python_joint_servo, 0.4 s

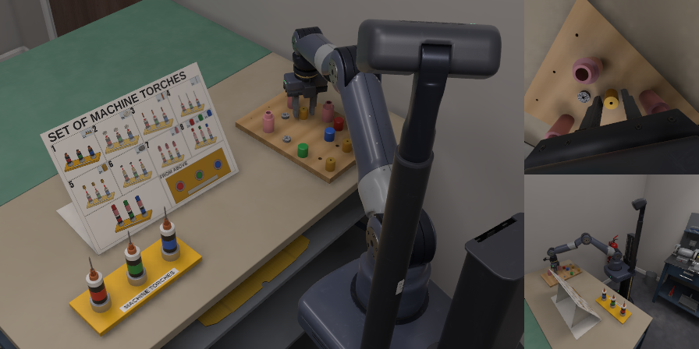R joints 19 64 42 0 74 0, 659 -206 40, 1 0 -100, -33 -94 0, 36. Torso joints 520. Base. Camera -514 693 1147, 62 -40 -67, -54 -84 0
arm.servo_j([0.332, 1.115, 0.725, 0.004, 1.288, 0.002])
arm.gripper.move(0.036)
torso.move(0.520)
base.move(0.000, 0.000, 0.000)

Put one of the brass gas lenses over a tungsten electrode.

arm.servo_j([0.333, 1.115, 0.725, 0.004, 1.289, 0.001])
arm.gripper.move(0.000)
